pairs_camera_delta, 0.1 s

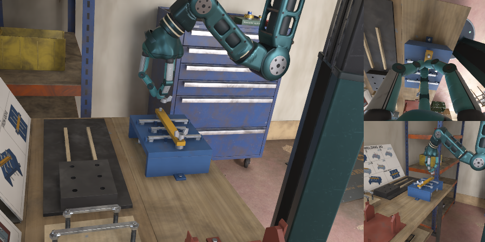R -59 -73 919, -13 91 40, 99 13 2, 2, tips 0 -8 151, 8 5 152, -9 5 152. Base. Camera 442, 13 -91 -40

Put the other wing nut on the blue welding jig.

position x=-1 y=+1 z=+2 grip=-2 thumb thumb_x=+0 thumb_y=+3 thumb_z=-2 index index_x=-6 index_y=-3 index_z=-3 middle middle_x=+6 middle_y=-3 middle_z=-3 | base forward=+0 left=+0 turn_left=+0.0
